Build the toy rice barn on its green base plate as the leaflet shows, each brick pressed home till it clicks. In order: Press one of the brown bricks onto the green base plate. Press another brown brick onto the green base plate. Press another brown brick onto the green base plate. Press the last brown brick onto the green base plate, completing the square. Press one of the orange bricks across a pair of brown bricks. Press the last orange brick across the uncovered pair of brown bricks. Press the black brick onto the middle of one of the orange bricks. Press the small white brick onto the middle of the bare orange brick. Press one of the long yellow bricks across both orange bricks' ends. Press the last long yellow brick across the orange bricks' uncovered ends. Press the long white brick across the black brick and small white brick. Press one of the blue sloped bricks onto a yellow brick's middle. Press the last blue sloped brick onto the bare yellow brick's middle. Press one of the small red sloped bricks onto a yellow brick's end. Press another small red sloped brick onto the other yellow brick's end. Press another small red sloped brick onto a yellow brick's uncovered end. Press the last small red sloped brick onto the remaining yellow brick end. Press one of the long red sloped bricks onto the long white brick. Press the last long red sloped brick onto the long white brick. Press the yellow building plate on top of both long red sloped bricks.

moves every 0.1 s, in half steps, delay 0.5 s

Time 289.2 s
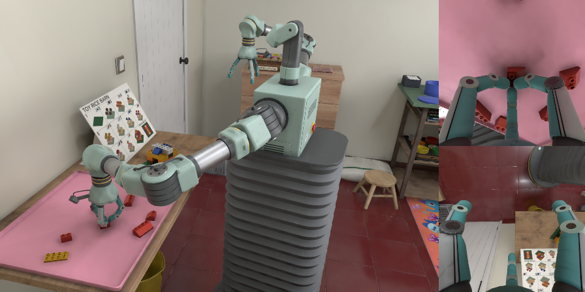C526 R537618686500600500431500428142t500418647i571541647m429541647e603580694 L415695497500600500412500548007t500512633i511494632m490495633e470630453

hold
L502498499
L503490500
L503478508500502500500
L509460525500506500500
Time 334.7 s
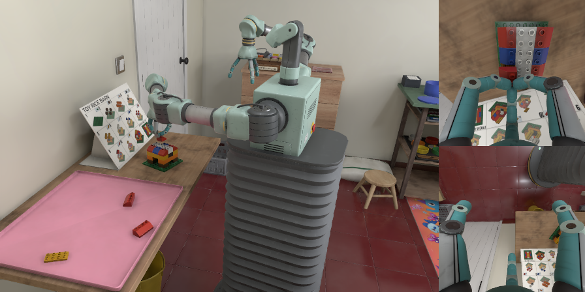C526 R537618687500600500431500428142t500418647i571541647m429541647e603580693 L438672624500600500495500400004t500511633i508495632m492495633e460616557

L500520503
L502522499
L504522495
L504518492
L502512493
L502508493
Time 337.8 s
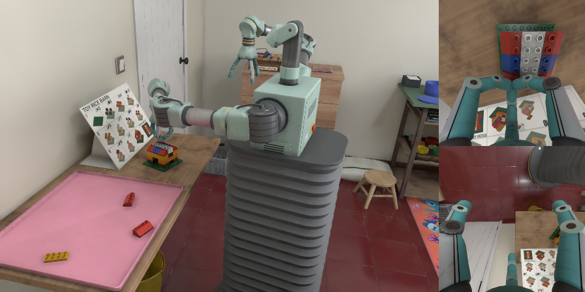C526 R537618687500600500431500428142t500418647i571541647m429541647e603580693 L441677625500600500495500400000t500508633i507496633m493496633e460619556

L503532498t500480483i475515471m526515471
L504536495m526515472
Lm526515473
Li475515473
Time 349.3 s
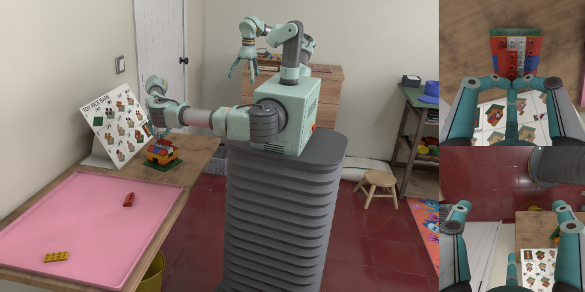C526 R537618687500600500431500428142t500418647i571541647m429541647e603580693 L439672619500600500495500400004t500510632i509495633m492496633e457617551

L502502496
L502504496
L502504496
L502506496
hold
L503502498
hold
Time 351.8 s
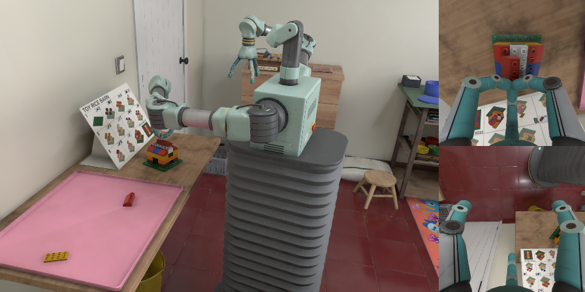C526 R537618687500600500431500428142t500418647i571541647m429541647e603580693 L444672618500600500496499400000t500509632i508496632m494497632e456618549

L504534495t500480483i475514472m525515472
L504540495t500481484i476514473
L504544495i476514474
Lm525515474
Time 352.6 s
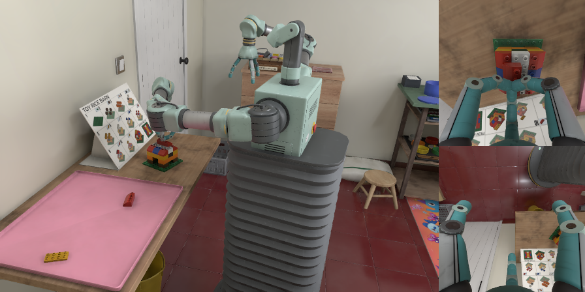C526 R537618686500600500431500428142t500418647i571541647m429541647e603580694 L446674617498600501496501400000t500506630i506497631m495497631e456620547

hold
L504548495
L504550495
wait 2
L504530495t500483489i479512480m522513480
L504510495t500485490i481511483m520511483
L504498495t500491494i486508489m514508489
L502492496t500499499i496502497m504502497
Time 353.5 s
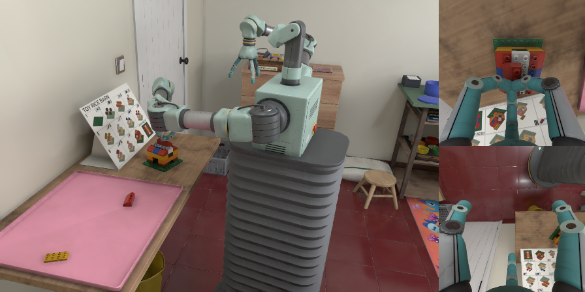C526 R537618686500600500431500428142t500418647i571541647m429541647e603580694 L445674617498600501497501400000t500506630i506497631m495497631e456620548

L487490500t500509502i507496501m492496501
L474490505t500510501i508495501m491495501
L468492507
L471496505t500504501
L481504502
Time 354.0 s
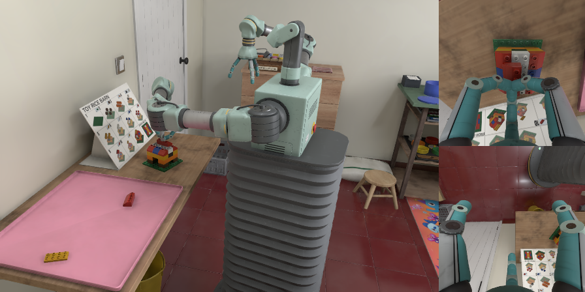C526 R537618687500600500431500428142t500418647i571541647m429541647e603580693 L445673617499600500496500400000t500506631i506497631m495497631e456619548

L490508500
L499510498
L500506497
hold
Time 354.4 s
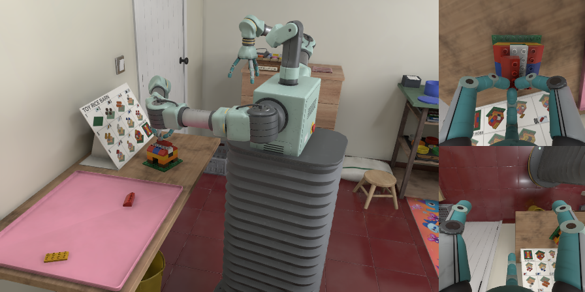C526 R537618687500600500431500428142t500418647i571541647m429541647e603580693 L442673618500600499496499400013t500515632i512493632m488493632e456618549

hold
Lt500495499i496502500m503502500
Lt500494499m504502500
Li496503500m504502500
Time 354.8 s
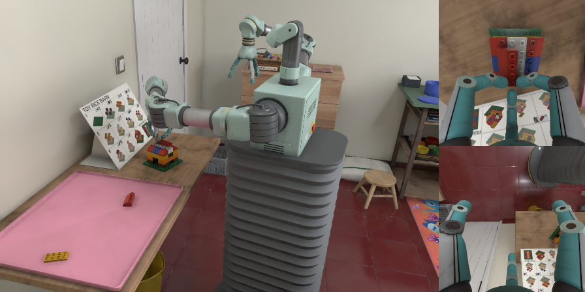C526 R537618687500600500431500428142t500418647i571541647m429541647e603580693 L439674619500600499496499400016t500517633i514492633m486492632e457618551

Lt500501500i496503500m504502500
Li496503500m504502500
Li496503500m504502500
L502500496i496503500m500500499
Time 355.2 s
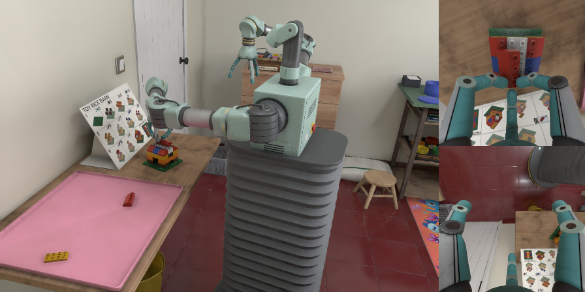C526 R537618687500600500431500428142t500418647i571541647m429541647e603580693 L439674619500600499496499400015t500516633i513492633m486492632e457618551

Li496503500m499500500
Lt500498499i498501498m503502498
Lt500495497i496502496m507504496
Lt500493496i494503494m510505494
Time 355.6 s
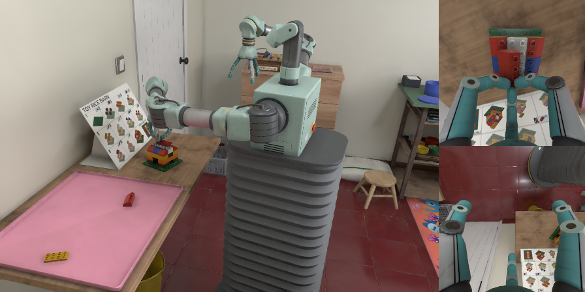C526 R537618687500600500431500428142t500418647i571541647m429541647e603580693 L439674619500600499496499400007t500514633i509495632m491495633e457618551

Lt500495497i496502497m506504496
Li495503496m507504496
Lt500494497m508505495
Lt500493496i494504495m509506494
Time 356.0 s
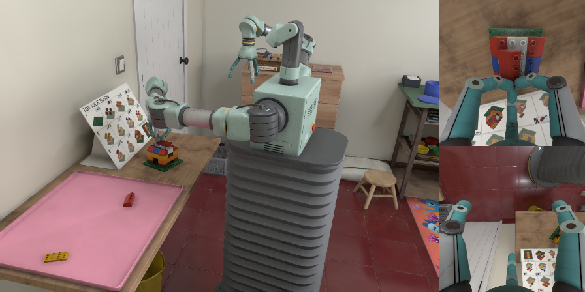C526 R537618687500600500431500428142t500418647i571541647m429541647e603580693 L439674619500600499496499400004t500514633i505497632m491495632e457618551

hold
Lt500495497i495503496m507504496
Lt500498499i498501499m502502499
L503496498t500501500i501500500m499500500
Lt500502500i502499500m498499500
Lt500504500i503498500m497498500
Lt500502500i504497500m496498500
Lt500499500i505497501m497498500
Lt500498500i505497501
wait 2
L500494497
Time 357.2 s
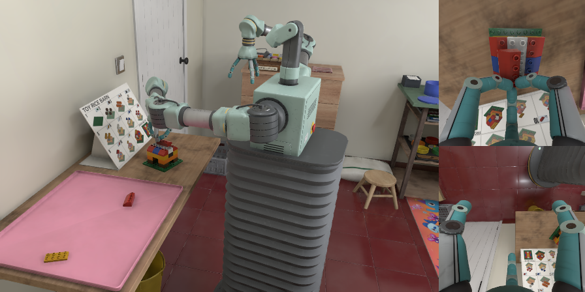C526 R537618687500600500431500428142t500418647i571541647m429541647e603580693 L439674619500600499496499400007t500516633i507496632m490494632e457618551

L500490497
L500486497
L502488496
hold
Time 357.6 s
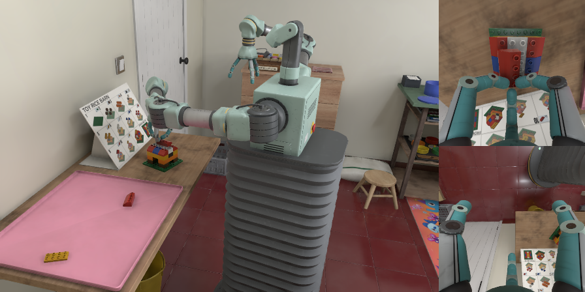C526 R537618687500600500431500428142t500418647i571541647m429541647e603580693 L439674619500600499496499400013t500515633i512493633m487492633e457618551

hold
L502496496
hold
hold
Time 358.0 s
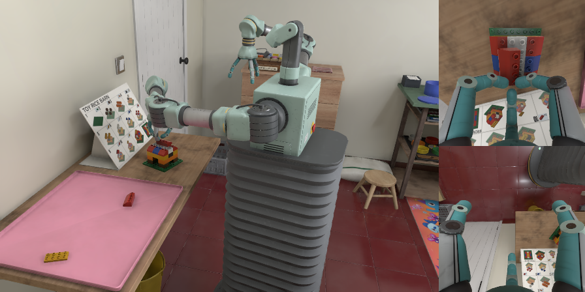C526 R537618687500600500431500428142t500418647i571541647m429541647e603580693 L439673619500600499496499400013t500515633i513493633m487492633e457617551

L500498493t500502500i501499500m498499500
L497500490
L497504490
L500508493
L502508496
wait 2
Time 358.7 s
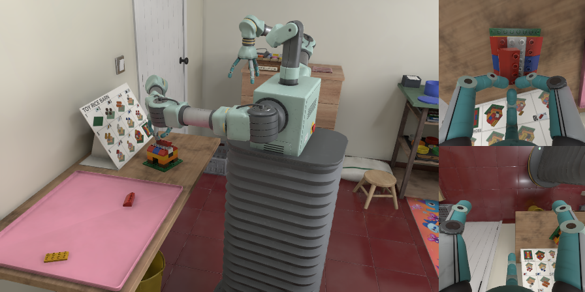C526 R537618687500600500431500428142t500418647i571541647m429541647e603580693 L439672619500600499496499400014t500515633i513493633m487492633e457617551

hold
L502498496t500494500i496503500m504503500
hold
Li496503500m504503500
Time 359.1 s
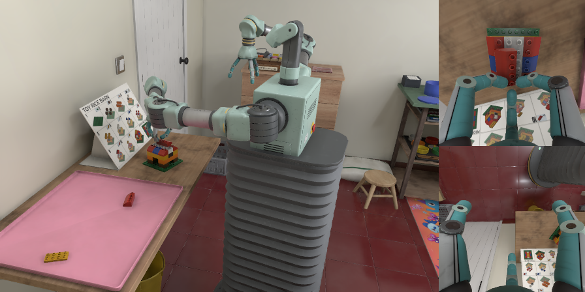C526 R537618687500600500431500428142t500418647i571541647m429541647e603580693 L439674618500600499496499400017t500517633i514492633m485491633e457618550

Lt500495500i496502500m505502500
Lt500495500i496502500m505502500
Lt500495500i496502500m505502500
Lt500499499i499500500m501501499
Lt500497497i496503497m504503496
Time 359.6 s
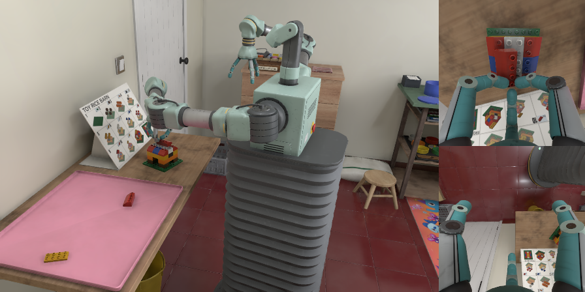C526 R537618687500600500431500428142t500418647i571541647m429541647e603580693 L439674618500600499496499400010t500513633i511494633m488493633e457618550

Lt500495495i493504494m507505493
Lt500493494i492505493m509506492
L503498498m509505493
L504498499t500493495
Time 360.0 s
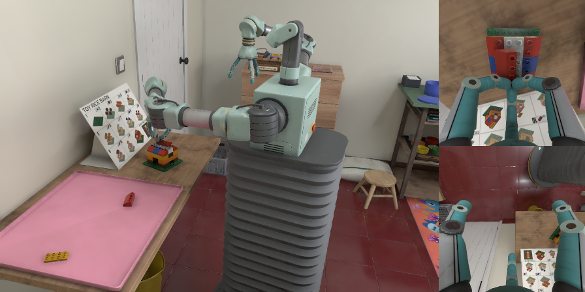C526 R537618687500600500431500428142t500418647i571541647m429541647e603580693 L439674618500600499496499400003t500509634i509495633m491494634e457618550

L506496501
L507496502
L507498502
hold
hold
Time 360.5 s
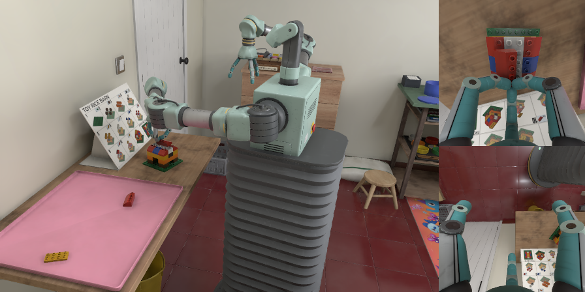C526 R537618687500600500431500428142t500418647i571541647m429541647e603580693 L439674618500600499496499400003t500509633i509495633m491495633e457618550

hold
hold
hold
hold
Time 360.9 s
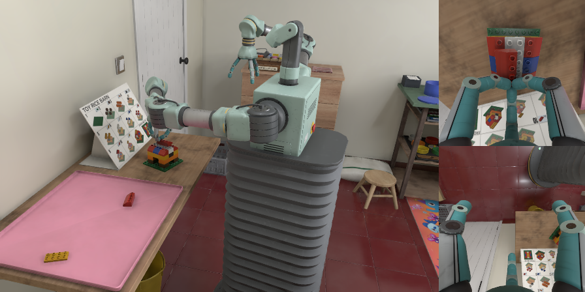C526 R537618687500600500431500428142t500418647i571541647m429541647e603580693 L439674619500600499496499400003t500509633i509495633m491495633e457618550

L504498495
hold
hold
hold
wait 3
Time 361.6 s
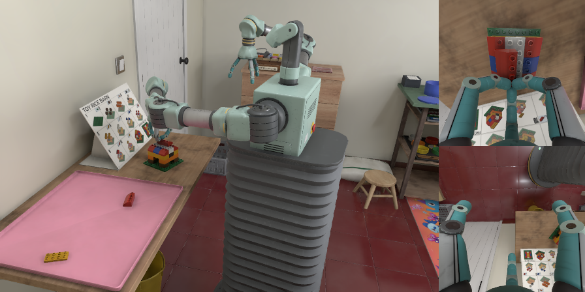C526 R537618687500600500431500428142t500418647i571541647m429541647e603580693 L440674619500600499496499400003t500509633i509495633m491495633e457618550

hold
Lt500496498i496503497m505503497
Lt500500501i499500500m501500500
Lt500502500i501499500m499499500
Lt500503500i503498500m497498500
L500498497t500505500i504498500m496498500
Lt500504500
Li502499500m498499500
hold
L503494498
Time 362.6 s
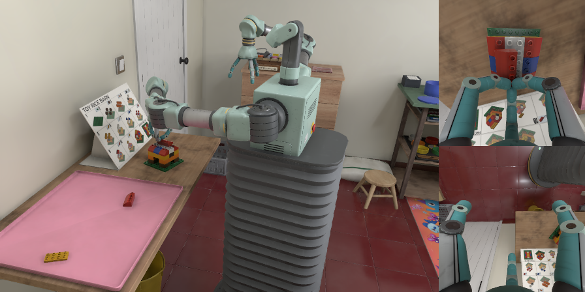C526 R537618687500600500431500428142t500418647i571541647m429541647e603580693 L440674619500600499496499400004t500509634i509495633m491494634e457618550

L502490496t500500499
L505488496
L510486497m500501499
L519488495t500495500i496503500m505503499
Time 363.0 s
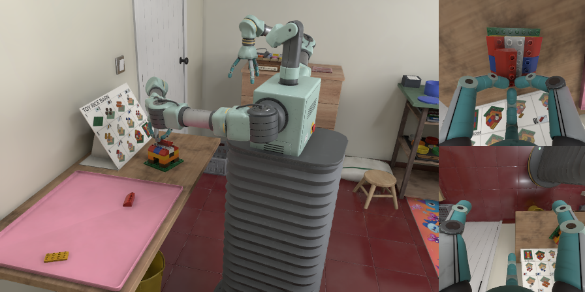C526 R537618687500600500431500428142t500418647i571541647m429541647e603580693 L440674619500600499496499400012t500514634i512493633m487492633e457618550

L530490492t500495500
L533494487t500495500i496503500
L533500484t500495500i495502500m504503500
L526504488t500495500i495502500m504502500
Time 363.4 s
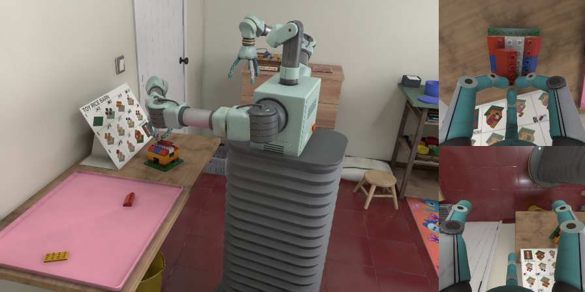C526 R537618687500600500431500428142t500418647i571541647m429541647e603580693 L440673619500600499496499400013t500514633i512493633m487492633e457618550

L518510494t500495500i495502500m504502500
L510512500t500497498i497502498m503502498
L507514502t500496497i495503496m505503497
L504518502t500490492i486509488m514509488
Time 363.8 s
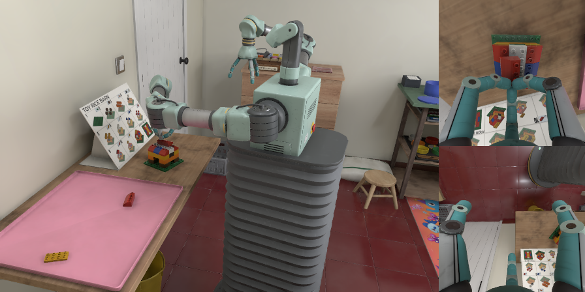C526 R537618687500600500431500428142t500418647i571541647m429541647e603580693 L444672618500600499496499400003t500509633i509496633m492495632e456617549

L504522502t500483486i478513477m522513478
L503526500t500479482i474516470m526515471
L504532499
L503532498t500480483i475515472
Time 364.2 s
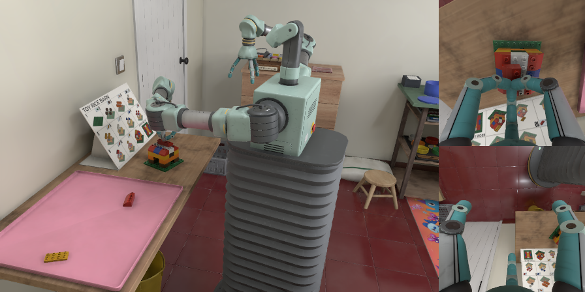C526 R537618687500600500431500428142t500418647i571541647m429541647e603580693 L447673617500600500496500400000t500506633i507496634m493496634e455619547

L503534498
L502534496
Lm525515473
hold
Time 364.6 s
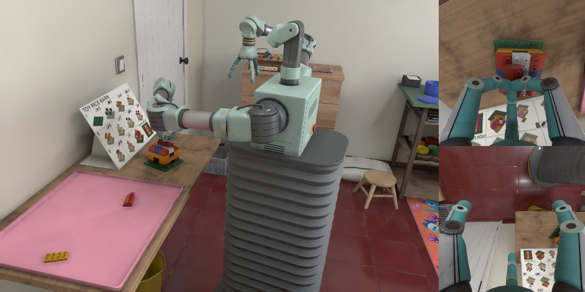C526 R537618686500600500431500428142t500418647i571541647m429541647e603580694 L447674618499600500497500400000t500505631i505496632m494496632e456620548

hold
L502518496
L502506496t500481484i476514473m524514473
L502496496t500488489i482510481m518510482
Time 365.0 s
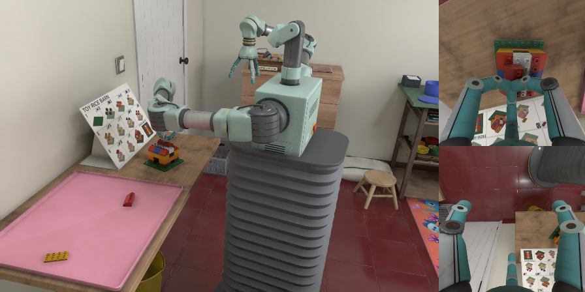C526 R537618686500600500431500428142t500418647i571541647m429541647e603580694 L447675618499600500496500400000t500505631i505496632m494496632e456620548

L501486494t500498497i494503494m506503494
L500480487502502499500t500512501i509494500m492494500
L499474478503506500500t500513501i510493501m490493501
L493474452501516502500
L484474424501526502500t500505501
L474482391500536500500i502500501m498499501
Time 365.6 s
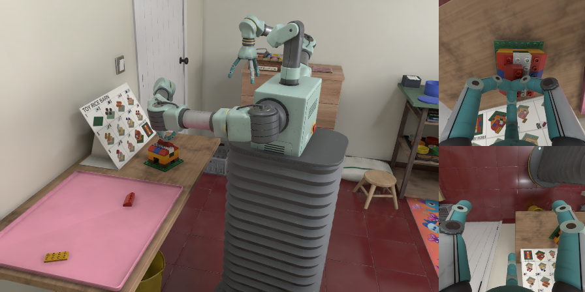C526 R537618687500600500431500428142t500418647i571541647m429541647e603580694 L447674618500600499496499400000t500505631i505496632m494496632e456620548

L468490370499546498500t500499500i500501500m500501500
L466496354499550498500t500499500
L465498350499552498500
L467504349500552500500t500499500
